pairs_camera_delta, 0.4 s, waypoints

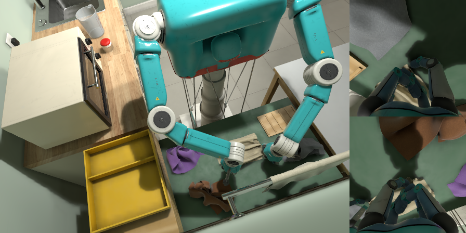R 245 231 939, 14 46 88, -40 -78 48, 0, tips 0 -4 120, -17 0 78, 0 9 122, 11 0 101. L 440 184 988, 11 35 93, 45 82 -36, 28, tips 0 17 117, -18 0 77, 0 -24 123, 11 0 98. Base. Camera 1773, -14 -46 -88

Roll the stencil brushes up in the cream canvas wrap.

R: position x=+0 y=+0 z=+0 thumb thumb_x=+0 thumb_y=+6 thumb_z=-4 index index_x=+0 index_y=+0 index_z=+1 middle middle_x=+0 middle_y=-7 middle_z=-4 ring ring_x=+3 ring_y=+0 ring_z=-3 | L: position x=-1 y=-1 z=+3 rotation rx=+5.6 ry=-1.7 rz=+0.0 grip=+1 thumb thumb_x=+0 thumb_y=-1 thumb_z=-2 index index_x=+0 index_y=+0 index_z=+2 middle middle_x=+0 middle_y=+0 middle_z=+0 ring ring_x=+4 ring_y=+0 ring_z=-5 | base forward=+0 left=+0 turn_left=+0.0
